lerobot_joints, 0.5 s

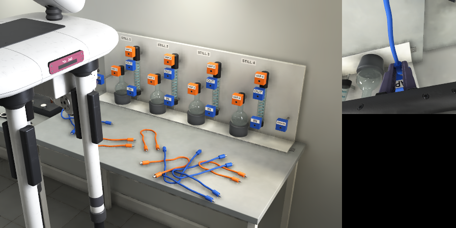R joints -74 85 86 66 -88 -66 10, 819 424 128, 44 0 -90, 1 100 0, 14. Torso joints 676. Base. Camera -820 -1004 999, 77 45 -44, 51 -86 1
{"j1.pos": -74.4, "j2.pos": 84.5, "j3.pos": 86.0, "j4.pos": 65.9, "j5.pos": -87.8, "j6.pos": -65.8, "j7.pos": 10.3, "grip.pos": 13, "t1.pos": 675.5, "forward.pos": 0.0, "left.pos": 0.0, "turn_left.pos": 0.0}

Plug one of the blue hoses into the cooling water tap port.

{"j1.pos": -72.0, "j2.pos": 84.4, "j3.pos": 85.6, "j4.pos": 62.8, "j5.pos": -87.8, "j6.pos": -65.9, "j7.pos": 11.2, "grip.pos": 0, "t1.pos": 675.5, "forward.pos": -0.2, "left.pos": 0.1, "turn_left.pos": 0.0}
